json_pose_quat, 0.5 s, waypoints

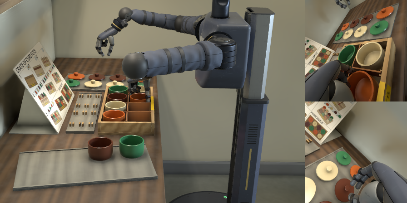R 557 -408 152, 1 1 -100, 98 19 1, 15, tips 15 32 125, 24 61 125, 6 62 125, -10 40 66, -21 39 60. L 371 -30 62, 1 0 -100, -71 70 -1, 63, tips 15 5 125, 15 -102 125, 7 -44 73, -10 -41 63, -22 -40 56. Base. Camera 326 1789 762, -1 -93 -37, -100 0 2
{"right": {"position": [0.557, -0.408, 0.152], "rotation": [0.001, 0.636, 0.772, 0.005], "gripper": 0.015, "thumb": [0.015, 0.032, 0.125], "index": [0.024, 0.061, 0.125], "middle": [0.006, 0.062, 0.125], "ring": [-0.010, 0.040, 0.066], "little": [-0.021, 0.039, 0.060]}, "left": {"position": [0.371, -0.030, 0.062], "rotation": [0.004, -0.388, 0.922, -0.002], "gripper": 0.063, "thumb": [0.015, 0.005, 0.125], "index": [0.015, -0.102, 0.125], "middle": [0.007, -0.044, 0.073], "ring": [-0.010, -0.041, 0.063], "little": [-0.022, -0.040, 0.056]}, "base": [0.000, 0.000, 0.000]}

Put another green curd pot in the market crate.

{"right": {"position": [0.557, -0.407, 0.153], "thumb": [0.015, 0.031, 0.125], "little": [-0.021, 0.040, 0.060]}, "left": {"position": [0.372, 0.032, 0.095], "rotation": [0.004, -0.303, 0.953, 0.001], "gripper": 0.067, "thumb": [0.015, 0.009, 0.124], "index": [0.015, -0.101, 0.126], "ring": [-0.010, -0.040, 0.065], "little": [-0.021, -0.039, 0.060]}}
